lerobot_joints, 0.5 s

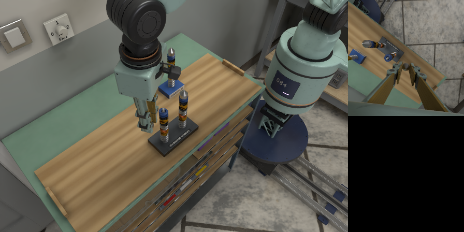R joints 7 37 81 0 62 -126, 885 -101 238, 0 0 -100, 87 49 0, 26. Torso joints 86. Camera 1145 269 858, -42 -43 -80, -72 69 0
{"j1.pos": 6.7, "j2.pos": 36.6, "j3.pos": 81.5, "j4.pos": 0.1, "j5.pos": 61.6, "j6.pos": -126.1, "grip.pos": 15, "t1.pos": 85.6}

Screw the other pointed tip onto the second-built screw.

{"j1.pos": 9.0, "j2.pos": 33.8, "j3.pos": 86.1, "j4.pos": 0.2, "j5.pos": 60.4, "j6.pos": -163.9, "grip.pos": 9, "t1.pos": 85.6}
